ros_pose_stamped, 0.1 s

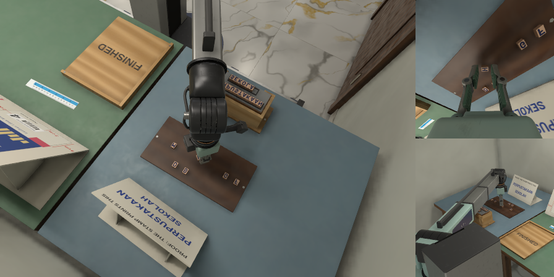R 513 -754 42, 0 0 -100, 76 -65 0, 26. Camera 603 -978 743, -13 36 -92, 86 50 7
pose: {position: {x: 0.5127, y: -0.7541, z: 0.0425}, orientation: {x: -0.907, y: -0.421, z: -0.002, w: 0.001}}
gripper: {position: 0.0260}

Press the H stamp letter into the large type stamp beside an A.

pose: {position: {x: 0.5128, y: -0.7541, z: 0.0355}, orientation: {x: -0.905, y: -0.425, z: -0.002, w: 0.001}}
